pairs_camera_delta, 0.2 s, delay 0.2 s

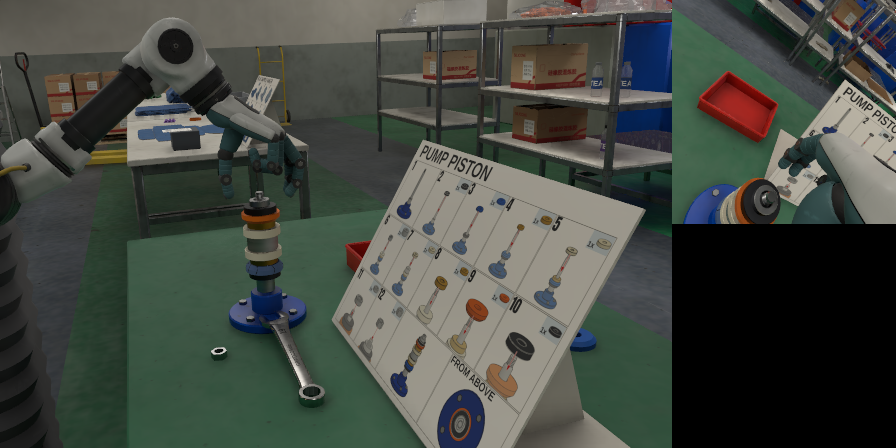R -111 -52 894, 1 95 30, 98 -7 19, 71, tips 15 4 124, 24 90 125, 6 90 126, -10 40 66, -22 39 60. Base. Camera 1209, -4 -96 -29

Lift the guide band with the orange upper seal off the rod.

position x=+0 y=+48 z=+22 rotation rx=+0.2 ry=+1.4 rz=-0.5 grip=+1 thumb thumb_x=+0 thumb_y=+0 thumb_z=+0 index index_x=+0 index_y=+0 index_z=+0 middle middle_x=+0 middle_y=+0 middle_z=+0 ring ring_x=+0 ring_y=+0 ring_z=+0 little little_x=+0 little_y=+0 little_z=-1 | base forward=+0 left=+0 turn_left=+0.0
